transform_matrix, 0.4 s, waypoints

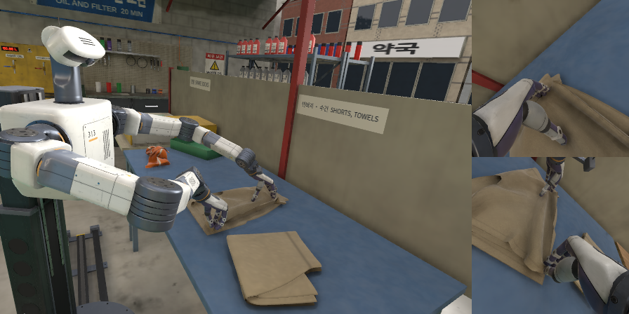R 498 72 36, 0 0 -100, 86 51 0, 0, tips 14 38 125, 21 51 126, 2 49 126, -13 47 122, -27 49 110. L 709 347 23, 2 -5 -100, -91 -41 0, 96, tips 15 11 123, 21 -104 125, 5 -101 126, -13 -105 122, -28 -102 104. Base. Camera 550 -807 580, 1 95 -30, 100 2 8
right matrix: -0.506 0.863 0.001 0.498 0.863 0.506 -0.005 0.072 -0.005 -0.001 -1.000 0.036; gripper: 0.000; thumb: 0.014 0.038 0.125; index: 0.021 0.051 0.126; middle: 0.002 0.049 0.126; ring: -0.013 0.047 0.122; little: -0.027 0.049 0.110
left matrix: 0.411 -0.911 0.024 0.709 -0.910 -0.412 -0.046 0.347 0.051 -0.003 -0.999 0.023; gripper: 0.096; thumb: 0.015 0.011 0.123; index: 0.021 -0.104 0.125; middle: 0.005 -0.101 0.126; ring: -0.013 -0.105 0.122; little: -0.028 -0.102 0.104
base: 0.000 0.000 0.000

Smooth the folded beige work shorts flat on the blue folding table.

right matrix: -0.509 0.861 0.000 0.497 0.861 0.509 -0.004 0.071 -0.004 -0.002 -1.000 0.035; thumb: 0.020 0.077 0.104; index: 0.018 0.027 0.114; middle: 0.005 0.037 0.119; little: -0.027 0.050 0.110
left matrix: 0.417 -0.909 0.025 0.710 -0.908 -0.418 -0.042 0.349 0.049 -0.005 -0.999 0.022; index: 0.021 -0.106 0.124; middle: 0.004 -0.106 0.125; ring: -0.013 -0.104 0.122; little: -0.028 -0.102 0.103
